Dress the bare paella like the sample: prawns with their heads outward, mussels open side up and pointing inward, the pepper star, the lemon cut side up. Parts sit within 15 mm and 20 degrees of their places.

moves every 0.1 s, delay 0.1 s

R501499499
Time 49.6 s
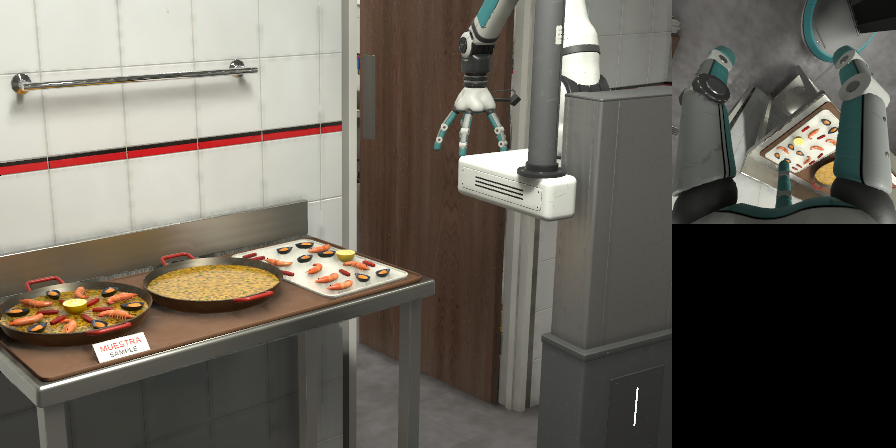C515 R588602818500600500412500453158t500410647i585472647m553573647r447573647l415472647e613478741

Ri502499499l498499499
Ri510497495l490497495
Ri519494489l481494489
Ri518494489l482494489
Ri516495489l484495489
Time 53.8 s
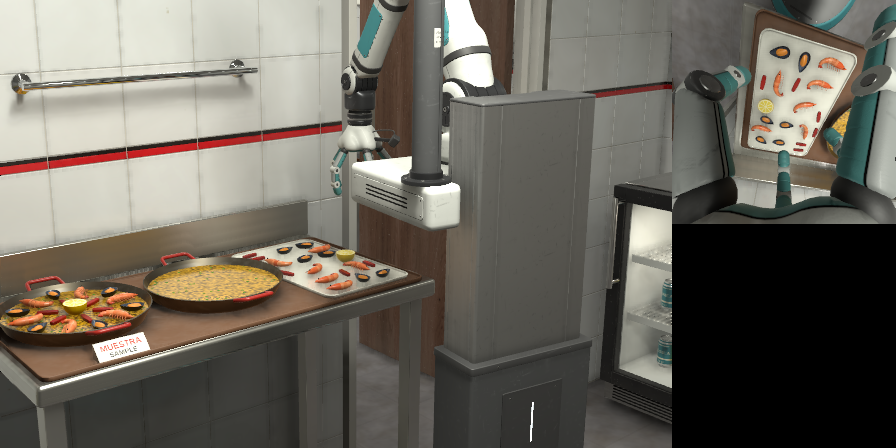C515 R514623786500600500400500508111t500433647i613463629m536549647r464549647l387463629e546482731

R484523483500517500500t500508500m493491500r507491500
R484524484500518501500t500508500m493491500r507491500
R485525485500518501500t500508500m493491500r507491500
R486526485500517501500t500508500m493490500r507490500
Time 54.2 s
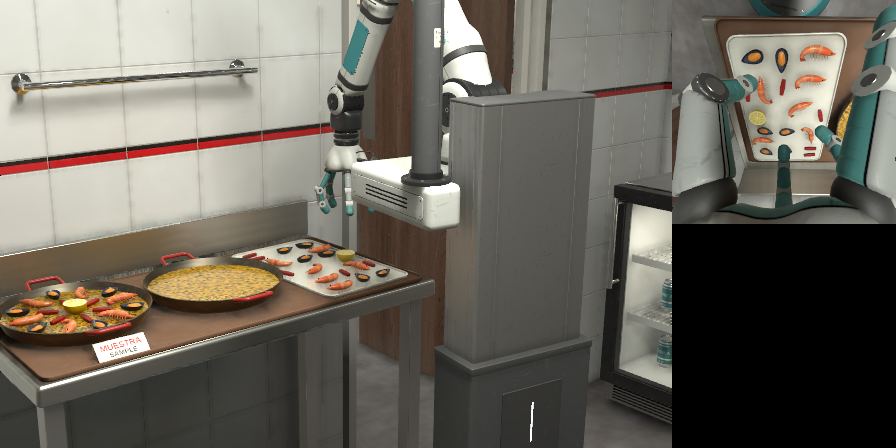C515 R506633780500600500405501531090t500442647i613463629m529540647r471540647l387463629e540486734

R487527486500517501500t500509500m493490500r507490500
R488527487500517500500t500510500m493490500r507490500
R488528488500517500500t500511500m493490500r507490500
R489529489500517501500t500512499m493490499r507490499
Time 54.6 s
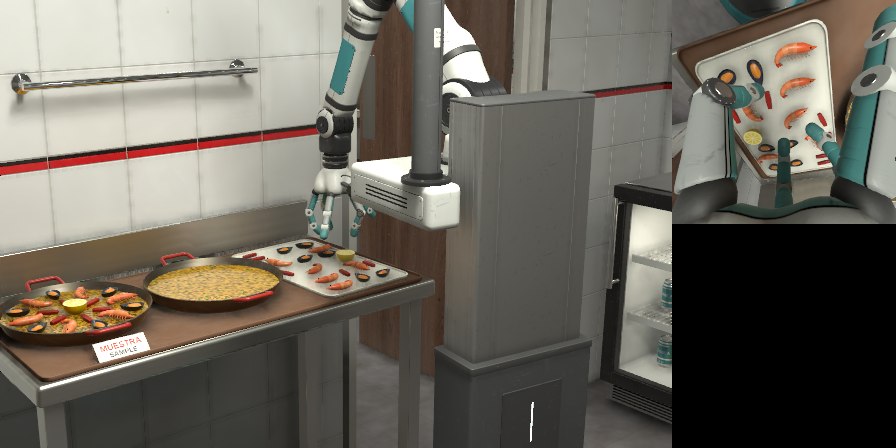C515 R499647773501600500418501557060t500454647i613463629m520528647r480528647l387463629e529494739

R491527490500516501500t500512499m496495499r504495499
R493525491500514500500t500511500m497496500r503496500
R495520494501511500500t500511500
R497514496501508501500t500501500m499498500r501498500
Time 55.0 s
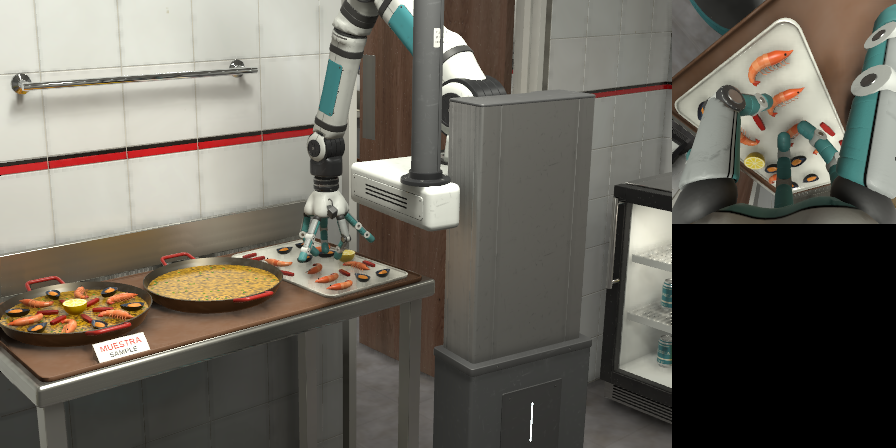C515 R495658769501600500432501573041t500467646i613463629m515521647r485521647l387463629e522500742

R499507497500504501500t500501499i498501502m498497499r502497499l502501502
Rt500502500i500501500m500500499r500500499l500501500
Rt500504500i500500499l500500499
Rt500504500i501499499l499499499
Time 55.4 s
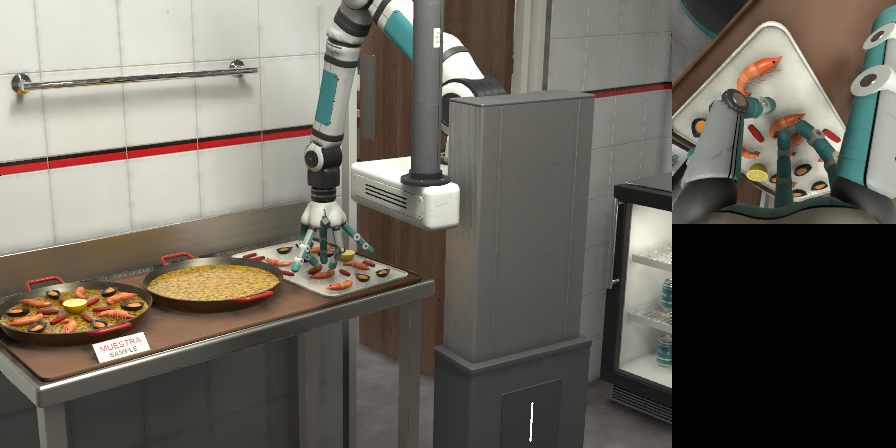C515 R494662768500600500438500578034t500471646i612464630m514518646r486518646l388464630e519504743

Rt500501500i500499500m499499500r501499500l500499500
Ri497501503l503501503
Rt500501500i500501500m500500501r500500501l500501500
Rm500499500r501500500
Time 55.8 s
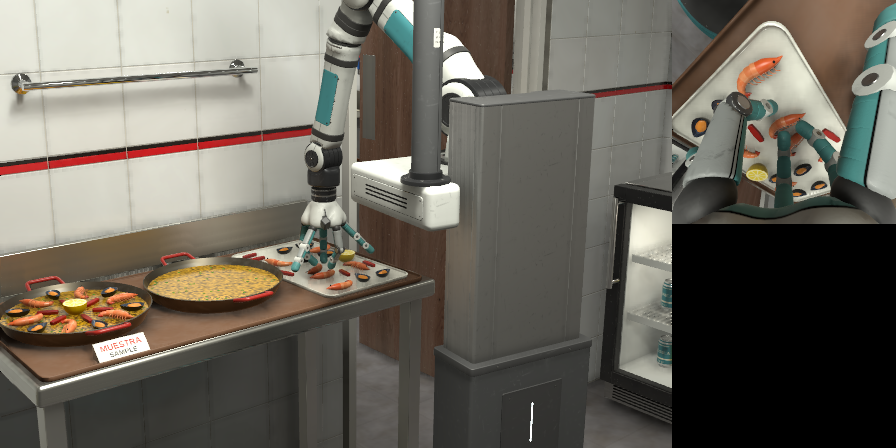C515 R494662768500600500438500578032t500474646i611464631m513518646r487518646l389464631e519503743

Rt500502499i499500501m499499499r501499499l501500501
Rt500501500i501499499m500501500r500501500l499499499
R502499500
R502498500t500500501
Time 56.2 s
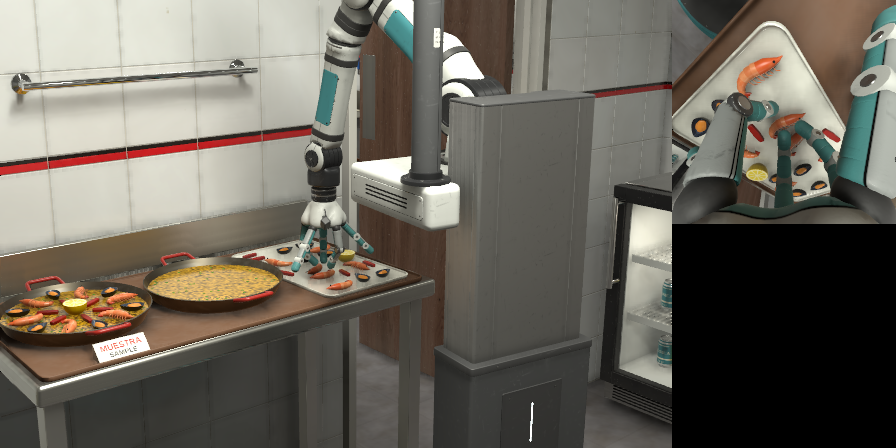C515 R494662768500600500438500578031t500476646i612463630m513518646r487519646l388463630e519503743

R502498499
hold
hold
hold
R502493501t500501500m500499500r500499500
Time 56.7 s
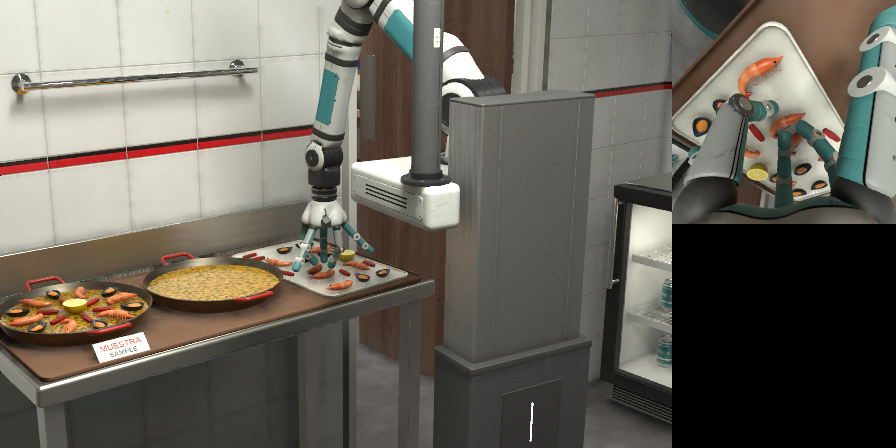C515 R494661768500600500438500578032t500476647i611464631m514519646r486519646l389464631e520503743

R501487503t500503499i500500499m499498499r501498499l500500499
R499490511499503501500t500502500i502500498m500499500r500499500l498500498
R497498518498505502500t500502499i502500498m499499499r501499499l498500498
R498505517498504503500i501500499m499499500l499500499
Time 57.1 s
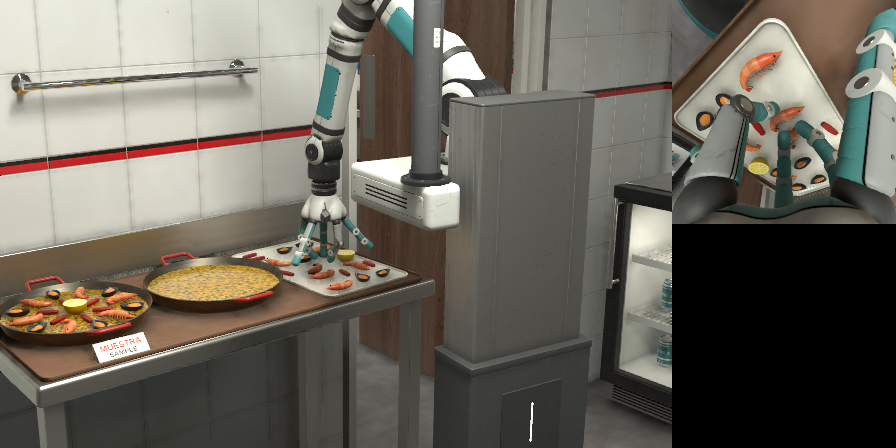C515 R494658770499600500439500579029t500478646i609464632m513518646r487518646l391464632e522501743

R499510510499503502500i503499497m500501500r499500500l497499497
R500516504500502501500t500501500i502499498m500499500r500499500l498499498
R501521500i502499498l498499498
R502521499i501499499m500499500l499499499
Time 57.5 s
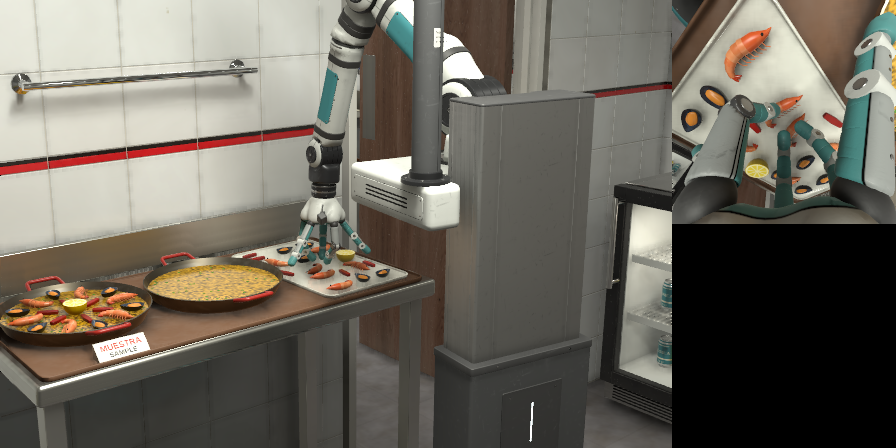C515 R492664776497600498443500582028t500479646i609465633m513518646r487518646l391465633e520508749

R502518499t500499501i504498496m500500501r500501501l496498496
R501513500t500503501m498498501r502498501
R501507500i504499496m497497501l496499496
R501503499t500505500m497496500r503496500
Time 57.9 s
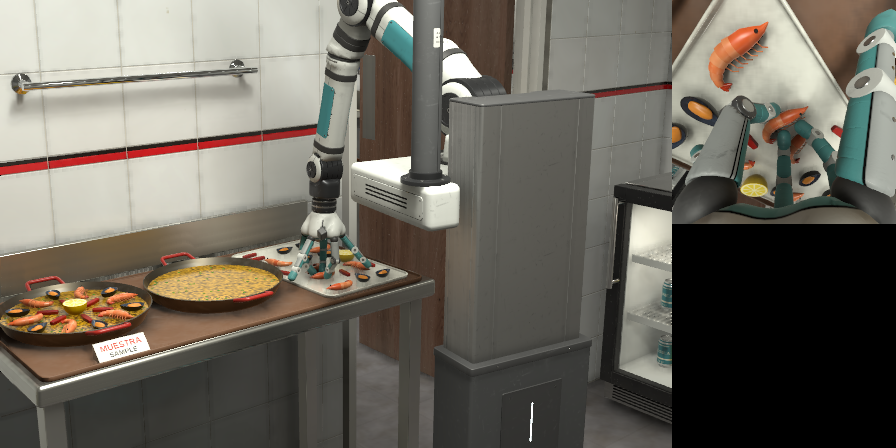C515 R492672776497600498443500582025t500481647i610464632m512517647r488517647l390464632e518513752

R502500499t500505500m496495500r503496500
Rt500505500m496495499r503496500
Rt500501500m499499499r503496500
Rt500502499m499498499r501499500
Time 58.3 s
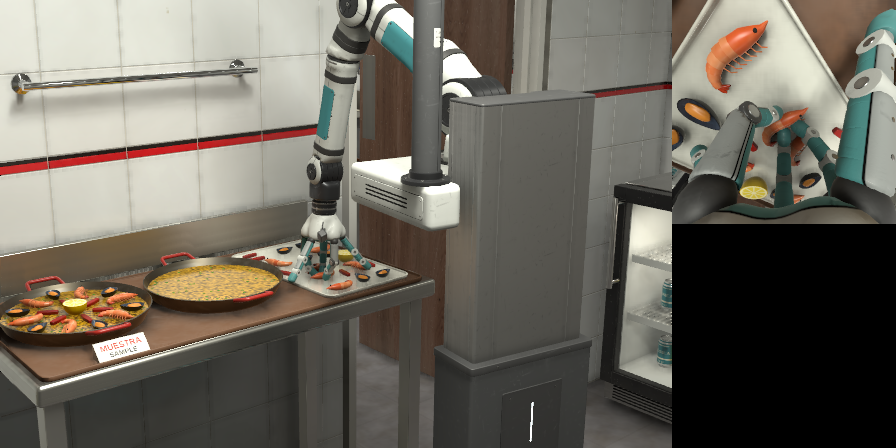C515 R493672776496600498443500582016t500485647i610464632m509514648r491513647l390464632e518513752

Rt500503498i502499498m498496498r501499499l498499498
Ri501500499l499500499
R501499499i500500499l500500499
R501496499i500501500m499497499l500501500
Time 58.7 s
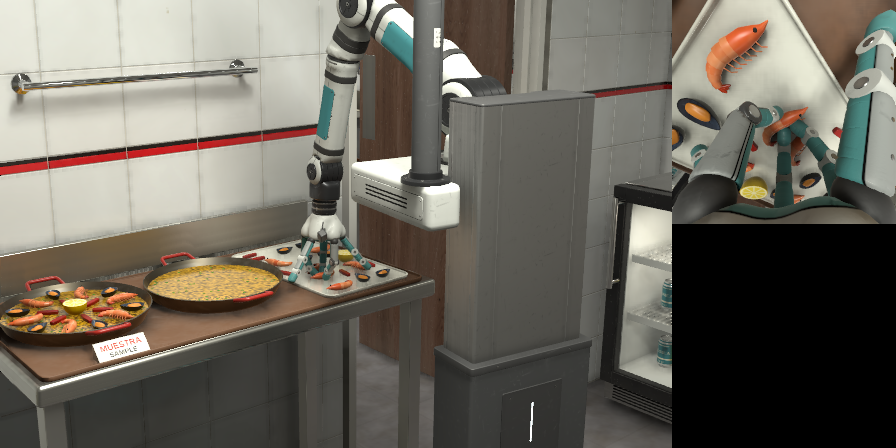C515 R493672776496600498443500582015t500485647i609465633m509513647r491513647l391465633e518513752

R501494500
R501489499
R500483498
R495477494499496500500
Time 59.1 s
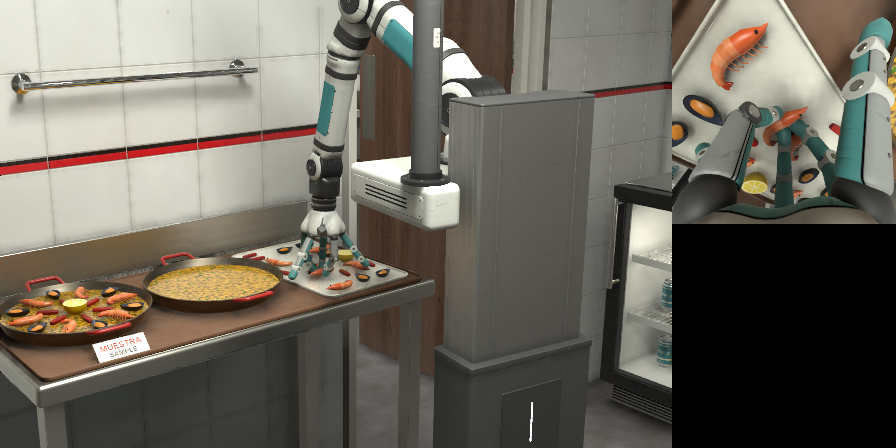C515 R492668775496600498443500582015t500485647i606466635m509513647r491513647l394466635e519511750

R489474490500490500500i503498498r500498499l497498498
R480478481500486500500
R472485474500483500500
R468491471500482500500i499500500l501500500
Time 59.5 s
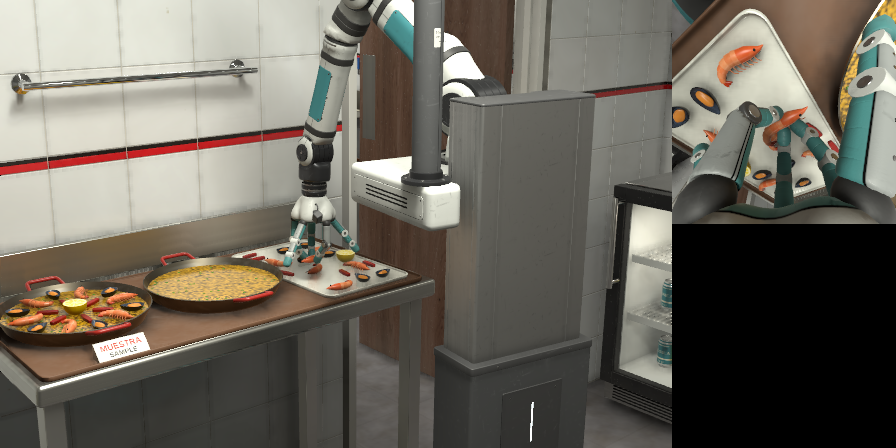C515 R485659769497600497431500572015t500485647i608465634m509513647r491513647l392465634e519504743

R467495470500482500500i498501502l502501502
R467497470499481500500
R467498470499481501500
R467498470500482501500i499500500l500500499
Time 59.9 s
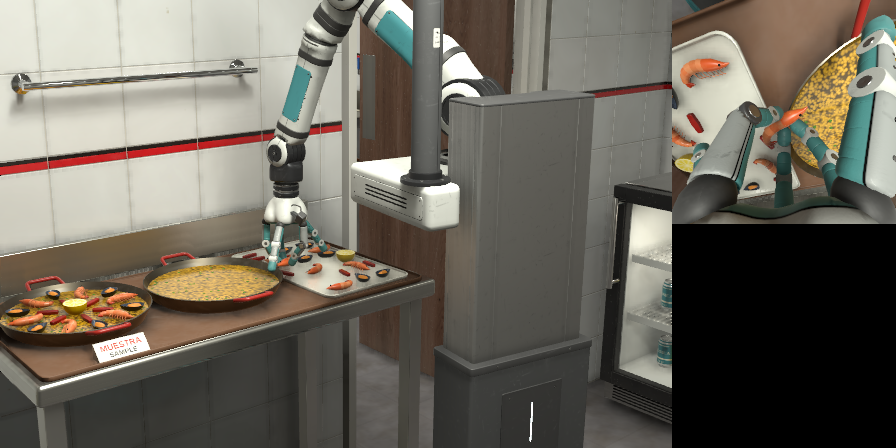C515 R470657756498600496413501549015t500485647i607466635m509513647r491513647l393466635e512504734

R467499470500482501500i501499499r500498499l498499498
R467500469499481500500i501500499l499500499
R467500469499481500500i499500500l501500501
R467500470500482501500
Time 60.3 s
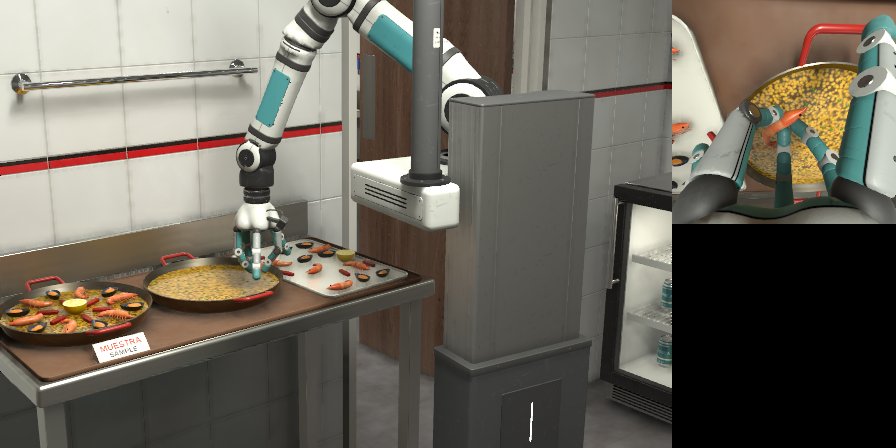C515 R455657743500600496403501523015t500485647i607465635m509513647r491513646l393465634e504506725

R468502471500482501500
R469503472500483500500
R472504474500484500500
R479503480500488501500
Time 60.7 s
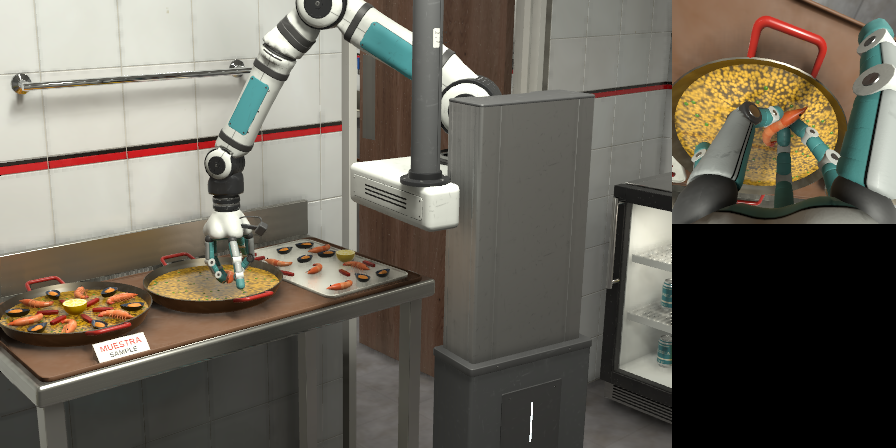C515 R438659729501600496400501493015t500485647i605466635m509513647r491513646l395466636e495513716

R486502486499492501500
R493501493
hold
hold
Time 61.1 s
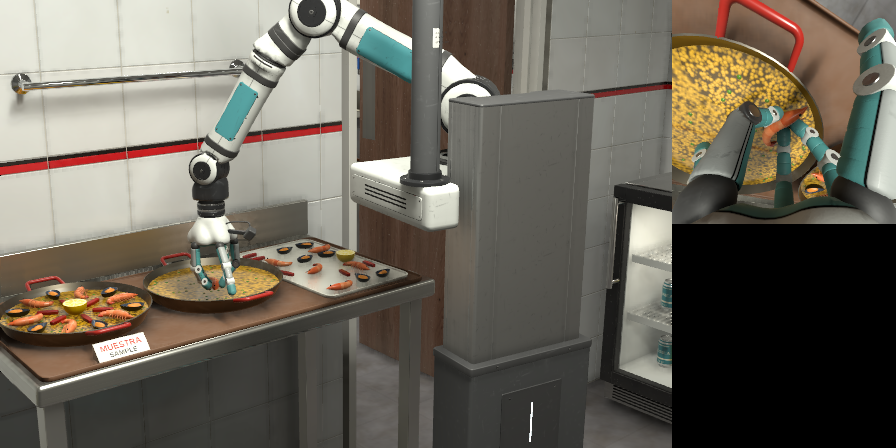C515 R434660725501600495401500486015t500485647i605466635m509513647r491513646l395466636e493515714

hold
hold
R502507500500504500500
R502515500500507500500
